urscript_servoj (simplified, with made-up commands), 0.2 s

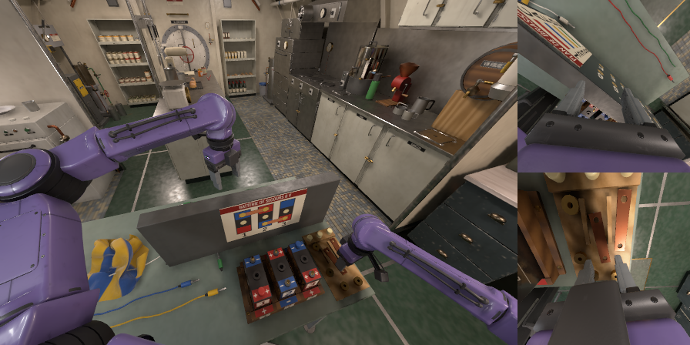R joints 56 59 108 114 -77 -105 49, 442 -227 55, 0 0 -100, 60 -80 0, 40. L joints 118 46 78 97 -30 -119 -28, 502 198 323, 0 0 -100, 88 -48 0, 66. Torso joints 818. Base. Head 12 41. Camera 133 18 693, 74 16 -65, 21 -98 0
right: servoj([0.9745, 1.0222, 1.8920, 1.9929, -1.3482, -1.8260, 0.8616])
right: rq_move(147)
left: servoj([2.0629, 0.8075, 1.3700, 1.6989, -0.5165, -2.0751, -0.4883])
left: rq_move(76)
set_torso([0.818])
set_base([0.000, 0.000, 0.0000])
set_head([0.2109, 0.7137])

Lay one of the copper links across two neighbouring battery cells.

right: servoj([0.9194, 1.0433, 1.8671, 1.9784, -1.4272, -1.7411, 0.7766])
